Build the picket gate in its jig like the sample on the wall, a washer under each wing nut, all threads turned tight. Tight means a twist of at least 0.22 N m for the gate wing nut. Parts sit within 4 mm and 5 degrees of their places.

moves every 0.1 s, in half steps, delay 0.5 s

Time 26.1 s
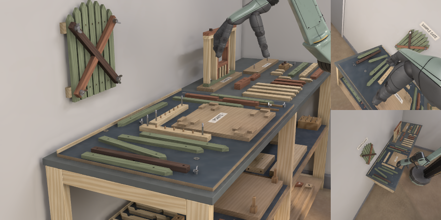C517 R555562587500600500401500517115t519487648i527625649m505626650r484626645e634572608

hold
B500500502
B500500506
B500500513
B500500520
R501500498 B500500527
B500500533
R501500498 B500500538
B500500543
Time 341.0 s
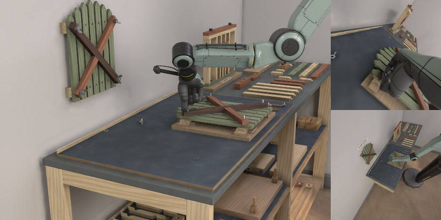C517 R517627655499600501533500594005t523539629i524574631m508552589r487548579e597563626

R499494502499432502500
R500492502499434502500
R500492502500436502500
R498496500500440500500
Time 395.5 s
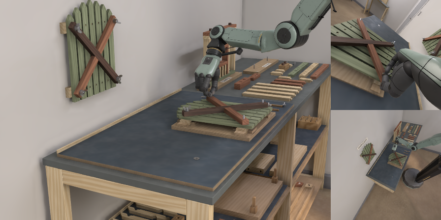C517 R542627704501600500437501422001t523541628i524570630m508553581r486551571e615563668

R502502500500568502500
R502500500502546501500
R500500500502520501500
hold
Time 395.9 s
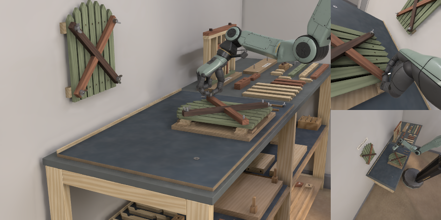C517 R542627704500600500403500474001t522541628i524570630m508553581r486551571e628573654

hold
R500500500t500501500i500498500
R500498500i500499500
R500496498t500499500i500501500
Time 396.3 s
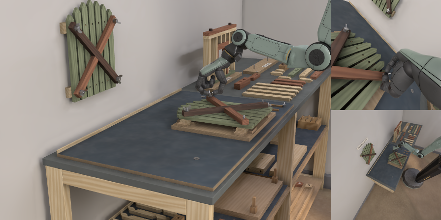C517 R543627704500600500402500520001t522541628i524570630m508553581r486551571e635577644

R500494498
R501494498t500499500i500501500
R503496497t500498500i500502500
R501498498t500496500i499505500m500500503r500499503
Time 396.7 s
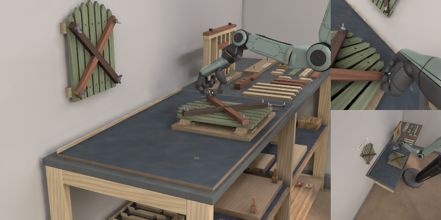C517 R543627704499600500403499523002t522541628i524570631m508553581r486551571e636577643

Rt500492501i499508500m500500506r500498505
Rt500490501i498511500m500500507r500499506
Rt500489501i498511500r500499505
Rt500490501i499511500m499500503
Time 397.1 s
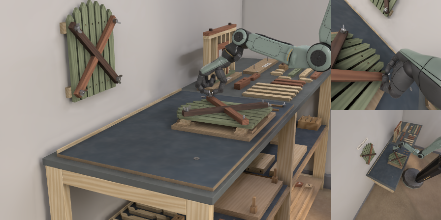C517 R543626704499600500403499523003t522540628i524571631m508553581r486551571e636577643

R501498498t497489508i498511506
R503498495t497490512i497511511r500500501
R503500495t497494509m500500501
R505500495t498498503i499503505
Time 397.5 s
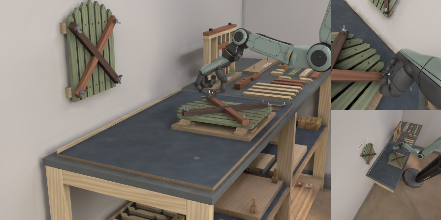C517 R543626704499600500403499523017t522531629i523581631m508552587r486549577e636577643

R507500494t499499501
R509500494
R509500494t502499500
R507500494
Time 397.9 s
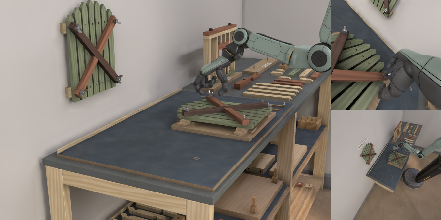C517 R543626703499600500403499523037t519518639i520596639m507552589r486548579e636577642

R507498494
R509496494500500498500
R511494493
R511492495500498500500
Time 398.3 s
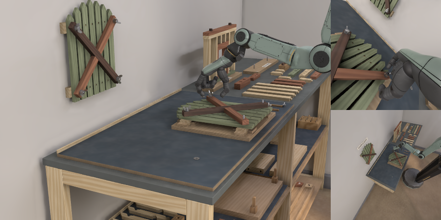C517 R545626702499600500403499523039t518516641i520597642m508552590r486549579e638578641

R511494512500494500500
R510494533500488500500
R517496537498484500500
R530500530498484500500
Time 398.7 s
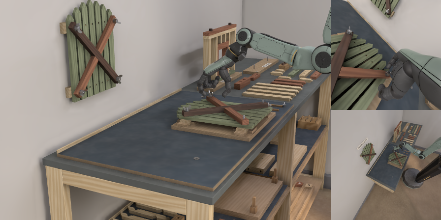C517 R546625701500600500403500523039t520516640i520597642m508552590r486549579e639578640

R537500517500484500500
R539500500502484500500i500497500
R533502482500484498500
R519502470500484498500
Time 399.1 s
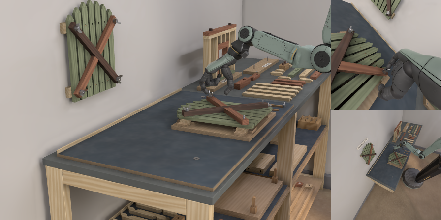C517 R549624704500600500401500516040t520516640i520597642m508552590r486549579e639578641

R500500469500484500500i501496499
R486502468500484500500
R472502478500482498500
R461502491500482498500
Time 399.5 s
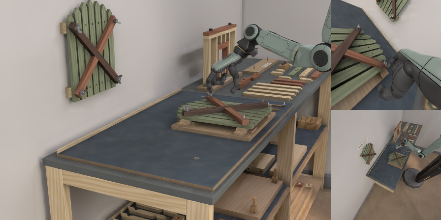C517 R557624707499600500400499504041t520516640i519599642m508552590r486549579e640577643

R459502510500484498500i500502501
R465502525500484500500i500503501
R479500538498484500500i499504501
R493498547500484500500i499504501
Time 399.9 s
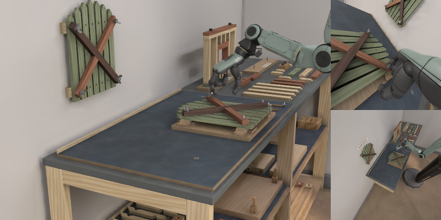C517 R556624701499600500400499492038t520516640i520593641m508552590r486549579e641578642

R509498545500484500500
R524500537500486500500i499501500
R534500520500486500500i499499500
R538500505500484500500i499497499
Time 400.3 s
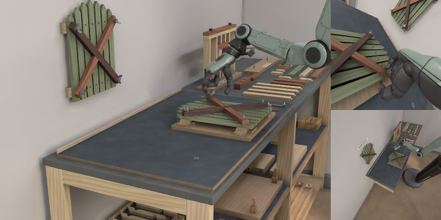C517 R549624703500600500402500479038t520516640i521594641m508552590r486549579e634576648

R532500488500484500500i500496499
R522500474500484500500i500495499
R504500466500484498500i500495500
R489502464500484498500i500496500
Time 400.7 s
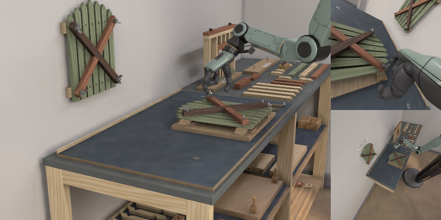C517 R551624711500600500406500467041t520516640i519601642m508552590r486549579e630572657

R473504474500482498500
R462504487500482500500i500501500
R456502505500484500500i499503500
R460500522500484500500i499504500
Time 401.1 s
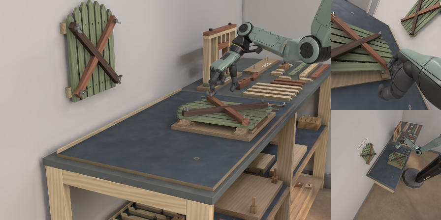C517 R557624709499600500410499456039t520516640i519597641m508552590r486549579e632573657

R472498536500484500500i499505501
R486498543500486500500
R504498542500486500500
R519500536500484500500
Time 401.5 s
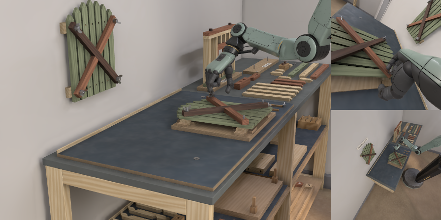C517 R551624704500600500416500445037t520516640i520592641m508552590r486549579e628572658

R529500524502484500500
R535500508502486500500i500496499
R531500490500484500500i501495499
R523500476500484500500i501495499
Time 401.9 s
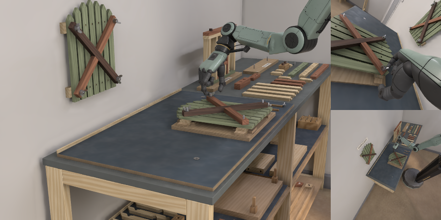C517 R546624712500600499424500435041t520516640i519599642m508552590r486549579e620565667

R508500467500484498500i501496500
R493504463500482498500
R473504467500482498500
R462504479500484500500i500503500
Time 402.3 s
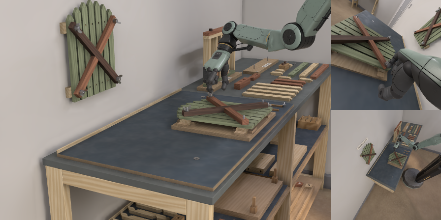C517 R552624715500600500432500427041t520516640i519600642m508552590r486549579e620563672

R454502499500484500500
R457500517500484500500i499504500
R467498531500484500500
R481498540500484500500i499503501
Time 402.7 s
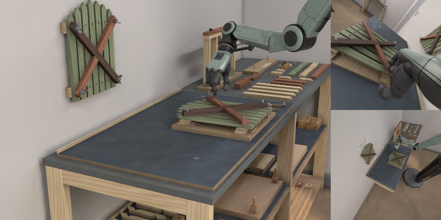C517 R553624709500600500442500419037t520516640i520593641m508552590r486549579e620564670

R498498542500484500500i499500500
R514498538502486501500i499498500
R527498526502486501500i499496500
R534500512500486500500i500495500
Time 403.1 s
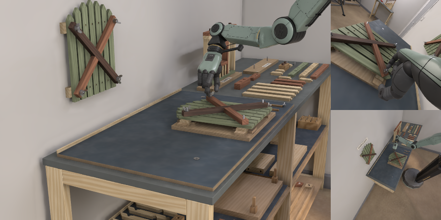C517 R544625710500600499453500412039t520516640i520597641m508552590r486549579e611558674

R523500502500490500500i500494500
hold
Ri500497499
hold
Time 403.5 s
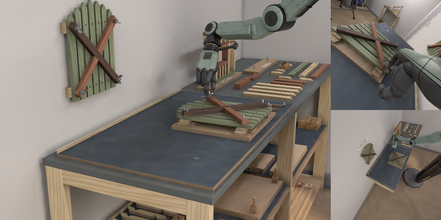C517 R544625717500600500464500407042t520516640i519601642m508552590r486549579e604547684

Rt500501498i500499498
R500494500t501505492i501497493
R496486501t502508489i502494489
R494482501t502510491i502492491
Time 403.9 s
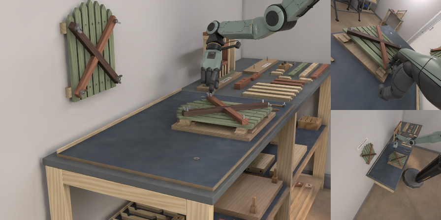C517 R548624718499600500469500405039t520516640i519595642m508552590r486549579e606547685

R498484499t501510496i502491496
R496492493500492500500t500509499i501490500
R494498485500486500500i501489500
R493500481500484500500i500495500
R493500479500482498500t501504500i501495500
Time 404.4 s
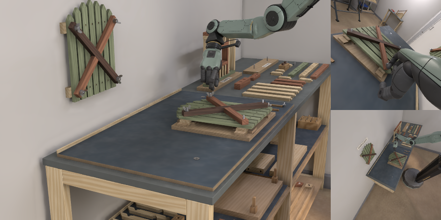C517 R547623718500600500469500405029t521522631i522589632m508552590r486549579e606547684

R493500479500482498500t500506500
R493500481500482500500t501500498i501495498m500500499
R493502481500482500500t500498499i500499499m501500500
R491502482500484500500t500499500m501500500
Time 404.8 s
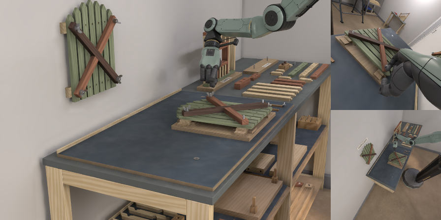C517 R547621716500600500476500403014t522532629i523578631m508552590r486549579e604547684

R491504482500484500500t500503501m500500501
R493504479500482500500i500500501
R493504479500482500500t501504498i501495499m499500499r500500499
R493504479500482500500t500500499i500500501m499500500r501500500
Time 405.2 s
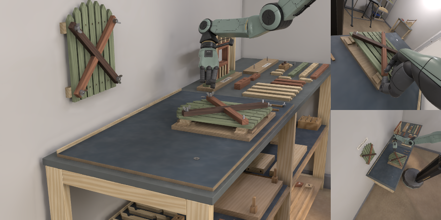C517 R545621712500600500489500401008t522536628i524573630m508552589r486549579e601546682

R495504481500482500500t500501499i500499499m500500499
R494504483500484500500t499500501i499502501m500500501r500500501
R495502489500486500500
R499502494500490500500
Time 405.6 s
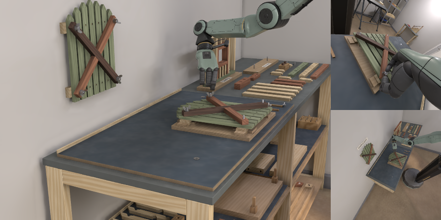C517 R543622708500600500503500400007t523537629i524574630m508552590r486549579e598545681

R500514498500494500500i500501500
R500528500500500500500
R500522502500522500500
R499508502500546500500
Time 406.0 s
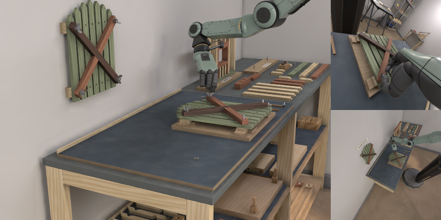C517 R542623704500600500516500401005t522538628i524573630m508552589r487549580e595544679

R502502501500558500500
R502500501500564500500
R502502501500570502500
R500502502500572502500
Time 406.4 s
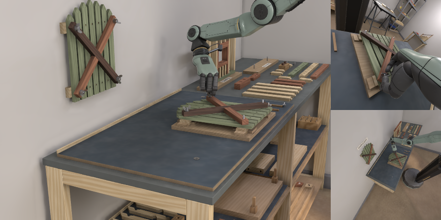C517 R542627703500600500517500401005t522538629i524574631m508552590r486549580e592541679

R500502502500578502500
R502500501500584502500
R502500501500586502500t501501500
R502500500500584502500
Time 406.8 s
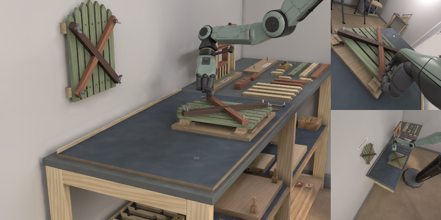C517 R542627704501600500472501404005t522538629i524574631m508552590r486549580e603552676

R502502500500580502500
R502502500500574500500
R502500500502570500500
R502502500502566500500
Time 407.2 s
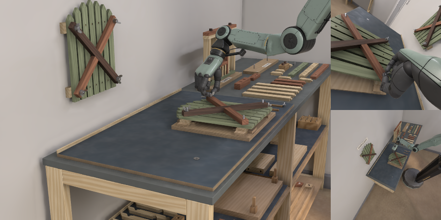C517 R542627704501600500422500438006t521538629i524574631m508552590r486549580e618565665

R502502500502562501500
R502500500502560500500t502501499i500499499
R502500500502558500500
R502502500502556500500
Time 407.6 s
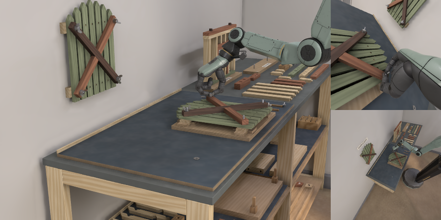C517 R543627704500600499400500492006t522538629i524574631m508552590r486549580e630574651

R501500498502556500500
R501500498502556500500
R500500498502556500500i499499500
R500500500501556498500t500501499
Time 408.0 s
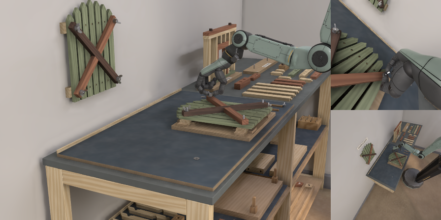C517 R543627704500600499408500539006t522538629i524574631m508552590r486549580e636577642

R500500500500558498500
R500500498500560500500
R501500498502562500500t500502500
R500500498500566498500
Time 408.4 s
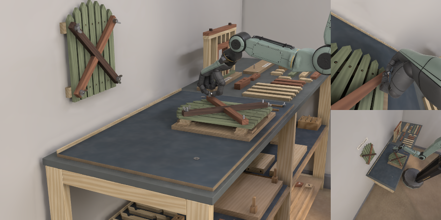C517 R543628704499600500432500573005t523539629i524574630m508552590r486549580e638578637

R500500498500570498500
R500500498500576498500
R500500498500582498500
R500500498500570498500
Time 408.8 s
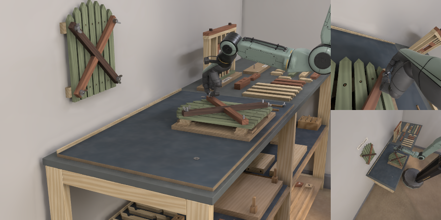C517 R544628704499600500471500596006t523538628i524574630m508552590r486549580e634578637

R500500498500538498500
R500500500
hold
hold
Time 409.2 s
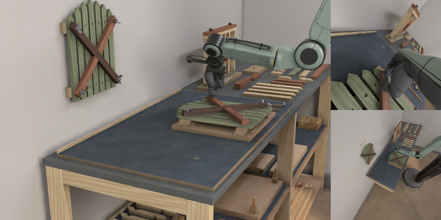C517 R544628703499600500526500597005t522539629i524574630m508552590r486549580e622574639

R500496502500466500500
R500494502500432500500
R502490501500422502500
R502490501500426502500t500499500i500501500
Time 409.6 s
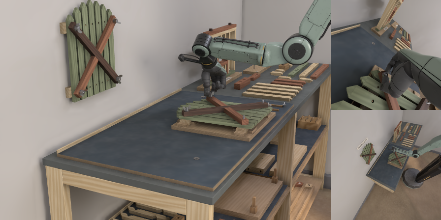C517 R543628703500600500549500587005t522539629i524574631m508552590r486549580e612570642

R500492502500430500500i500501500
R499494502500432500500i500501500
R499492502500436502500i500499500
R500492502500440502500i500499500
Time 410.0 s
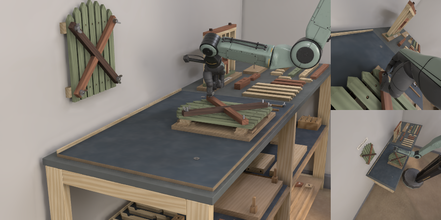C517 R543627703501600500518500598004t522540629i524574630m508552590r486549580e619573640

R500494502499440502500
R499494502499442502500
R498496500500442502500
R498496500500442502500
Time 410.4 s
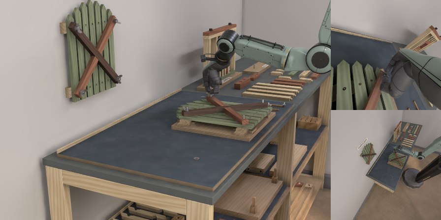C517 R543625704501600500466500594005t522539629i524575631m508552590r486549580e632577637

R499498502498442500500
R499498502498442500500
R498500500500440500500
R498500500500438500500
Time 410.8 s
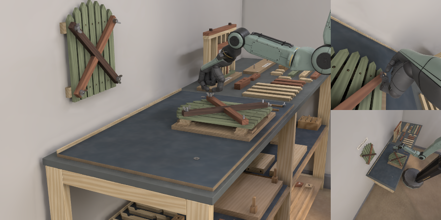C517 R543624704500600500428500570005t522539629i524574631m508552590r486549580e637578637

R498500500498436500500
R498500500498432500500
R498500500500428498500
R498500500500424498500
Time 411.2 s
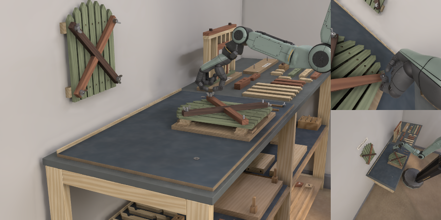C517 R543623704500600500405500532005t522539629i524574631m508552590r486549580e637577641

R498500500500420498500
R498500499500416498500
R497498497498414499500
R499498496498414499500
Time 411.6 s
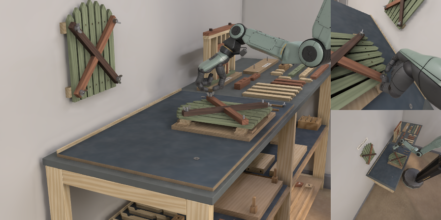C517 R542623704499600500401499489005t522539629i524574631m508552590r486549580e631574650

R500500498500416498500
R500500498501416498500
R500508498500438498500
R500524498500474498500
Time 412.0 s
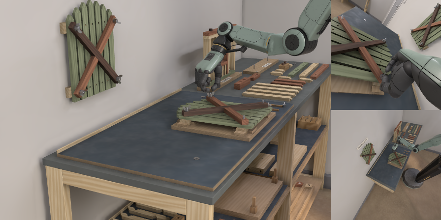C517 R542623704500600501430500428005t522539629i524574631m508552590r486549580e619567664

R501526498501514498500
R502512501502552500500
R503502503500572500500
R502500501500580500500
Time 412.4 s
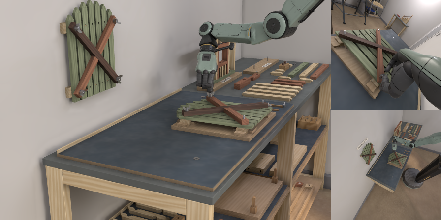C517 R542623704499600500480500402005t522539629i524574631m508552590r486549580e604553675

R502502501500582502500
R502502501500584502500
R502502500500584500500
R502502500500584500500
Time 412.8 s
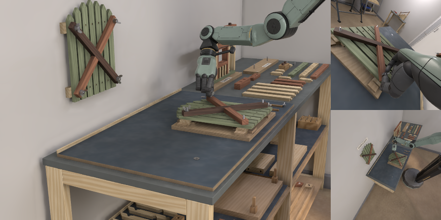C517 R542628704500600500467500406005t522539629i524574631m508552590r486549580e604553675

R502500500500580502500
R502500500502574501500t501501500
R502502500502570500500
R502502500502566500500
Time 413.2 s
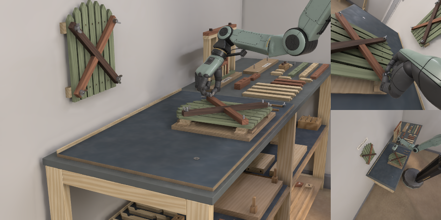C517 R542628704500600500418500443006t522538629i524574631m508552590r486549580e619567664

R502500500502562501500
R502500500502560501500
R502500500500548500500t502502500
R500500500500526500500
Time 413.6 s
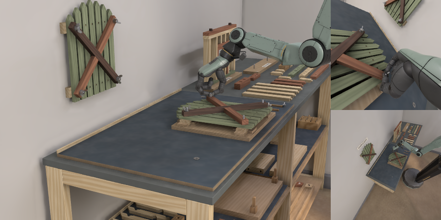C517 R543628705500600499400500498006t521538629i524574631m508552590r486549580e631575650

hold
Rt502502499
hold
R500500500502508500500
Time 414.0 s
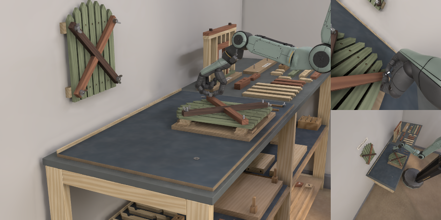C517 R543628704500600500408500538006t521538629i524574631m508552590r486549580e637577641

R502500500500532500500
R502500500500550500500
R502500500500556500500t502502499i499499500
R501500498500556500500
R501500498500558500500
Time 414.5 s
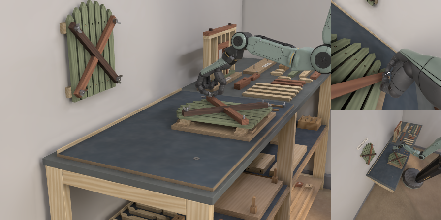C517 R543628704500600500412500548006t522538629i524574631m508552590r486549580e638578639

R500500500500560498500
R502500500500560498500
R502500500502542500500i499499499
R500500500502518500500
